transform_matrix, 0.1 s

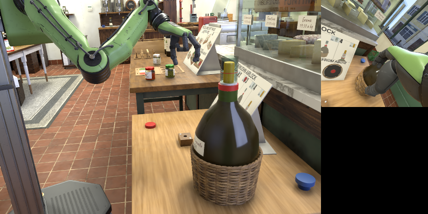R 483 -470 352, 3 -23 -97, 47 -86 21, 64, tips 15 7 125, 24 86 126, 6 86 125, -10 40 66. Base. Camera -8 -1211 510, 43 83 -35, 88 -48 -5
matrix: 0.884 0.467 0.031 0.483 0.461 -0.858 -0.226 -0.470 -0.079 0.214 -0.974 0.352; gripper: 0.064; thumb: 0.015 0.007 0.125; index: 0.024 0.086 0.126; middle: 0.006 0.086 0.125; ring: -0.010 0.040 0.066
base: 0.000 0.000 0.000

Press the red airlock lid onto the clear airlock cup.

matrix: 0.815 0.577 0.051 0.482 0.575 -0.797 -0.185 -0.426 -0.066 0.180 -0.981 0.316
